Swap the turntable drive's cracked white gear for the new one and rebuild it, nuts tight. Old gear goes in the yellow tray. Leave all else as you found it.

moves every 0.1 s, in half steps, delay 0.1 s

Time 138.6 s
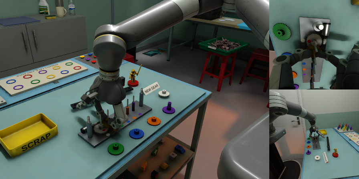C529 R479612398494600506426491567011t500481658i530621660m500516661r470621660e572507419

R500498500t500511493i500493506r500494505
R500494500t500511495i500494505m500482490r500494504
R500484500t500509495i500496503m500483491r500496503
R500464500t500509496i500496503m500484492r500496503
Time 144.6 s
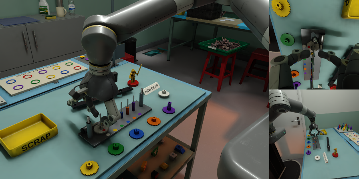C529 R473608393494600506427491568021t500477658i530622659m500521660r470624657e566504417

R500534500500500500500
R500516500t500504500i500502498m500496500
R502506501500498500500t500505500m500495500
R503502499500496500500
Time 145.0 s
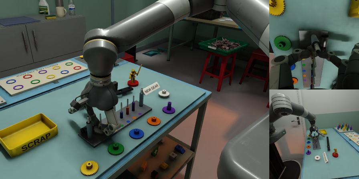C529 R473614393494600506427491568018t500479658i530622659m500520660r470624657e565508418

Rt500504500i500503497m500495500
Rt500498500m500499500
Rt500503498i500501499m500492496r500497503
Rt500508494i500498502m500484490r500493506
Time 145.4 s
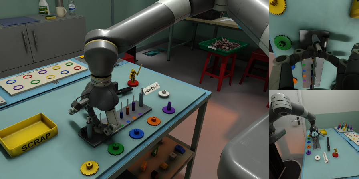C529 R473614393494600506426491567012t500481658i530621660m500516660r470624657e565508418

R500498500t500513492i500494504m500479487r500493506
R500494500t500512493i500493506m500481489r500492506
R500484500t500513494i500493506m500481490r500492506
R500464500t500512494i500492505r500492506
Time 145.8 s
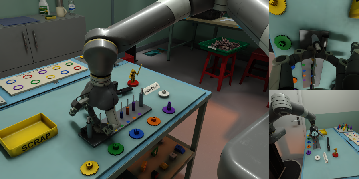C529 R473613393494600506426491567008t500483656i530615665m500514658r470616664e565508418

R500442500t500511495m500482491r500492505e514474492
R500420500t500510495i500497502m500484491r500492505e519464488
R500410500t500508496m500486493r500493505e522454483
R500422500t500507497m500488494r500492504e515460483
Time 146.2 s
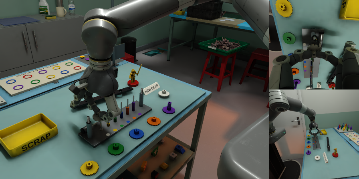C529 R473599393493600506426491567008t500483657i530604673m500514659r470606671e568502416

R494444499500496500500t500506497m500489495r500496502
R473472497500486500500i500503498m500490495r500500499
R449490492500474500500t500505497m500491495r500497501
R416500488499460497500t500505498m500492496e425522491
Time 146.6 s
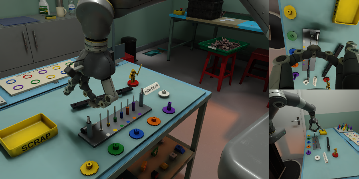C529 R469589392493600505421491561008t500483657i530606672m500514659r470602673e569496413

R390502483500448500500r500494503e404530485
R380504482500440500500r500495502e395532475
R376508479502438501500e394538467
R375528481501438503500e389552462
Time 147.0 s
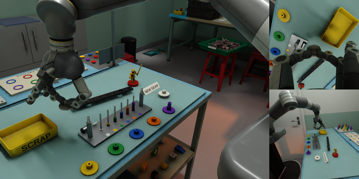C529 R446589388493600502403492525009t500482657i530606672m500514660r470595676e549502409

R377552482501438503500e388566456
R387564484501444503500e399568451
R402560486501452503500e414566449
R435540490502468504500
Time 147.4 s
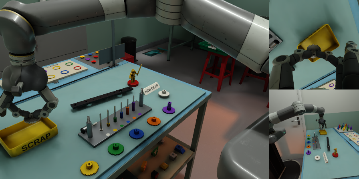C529 R420600384493600497402493481009t500482657i530606672m500514660r470594676e525515399

R467522496502484504500
R490506501502494504500
hold
R499500502
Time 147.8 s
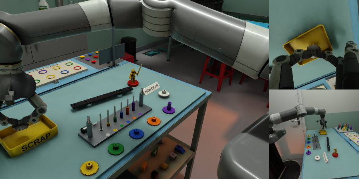C529 R413604383492600497405492469009t500482657i530606672m500514660r470594676e516522393

hold
hold
R502506501
R502516501
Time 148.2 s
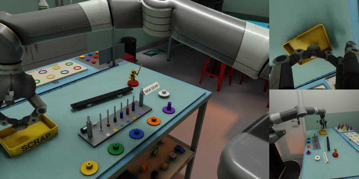C529 R413605383491600498405491469009t500482657i530606672m500514660r470594676e516521393

R500532500
R500544500
R500546500
R500538500
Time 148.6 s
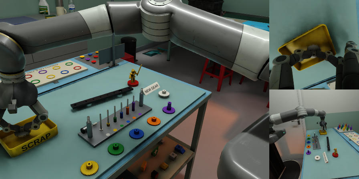C529 R413612383492600498405491469009t500482657i530606672m500514660r470594676e516525394

R500522500
R500510500
hold
hold
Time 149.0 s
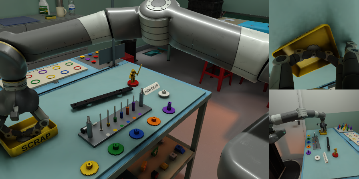C529 R413617384491600498405491469008t500482657i530606672m500514660r470594676e515527394

R500502500498498499500t500503499i500501499m500496498
R500500500498496499500t500500501i500501500m500499500
R500494500500498500500t500498500i500501500m500501500e503500502
R500480500500502500500t500497500m500502500e505496503
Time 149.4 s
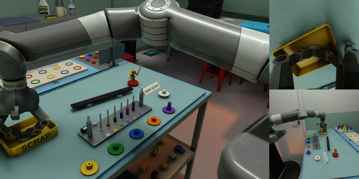C529 R413616384492600497406491468010t500482658i530605672m500515660r470594676e515528394

R502452501500504500500t500496499m500503499
R503422502t500496499m500504499
R515406507500508500500i500505497m500504500r500507497
R530408516500516500500t500499501i500508495r500519490e535444515
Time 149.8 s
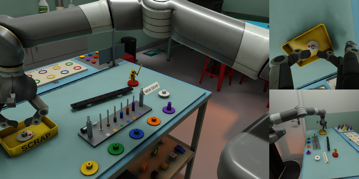C529 R414604384492600497405491470018t500478657i530605672m500519659r470594676e517522394

R559430534500530500500i500513490r500520489e559448537
R586456551498544499500t500500501i500509493r500517489e580452552
R601478561498554499500r500513490e594460556
R606494564498558499500i500513489r500510492e599468552
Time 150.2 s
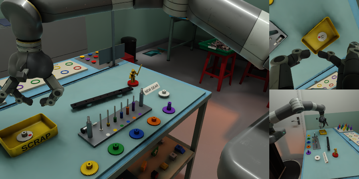C529 R428591392491600500400491497020t500477658i530613667m500521660r470616664e530510401

R608502565499558497500i500511491e599474545
R608500565499558497500i500510491r500503497e597474537
R609500563498558499500i500505496r500501499e597476530
R609500563498558499500i500503497r500501499e597478523
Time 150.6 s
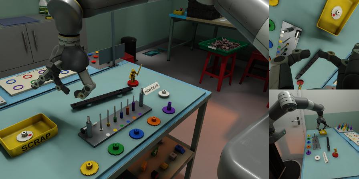C529 R452590407491600504409491540020t500477658i530622659m500521660r470623659e552504412

R608500565499558497500i500503497r500504497e594480516
R608500565499558497500r500503497e591480509
R608502565499558497500e591482502
R608500565498558499500e588484498
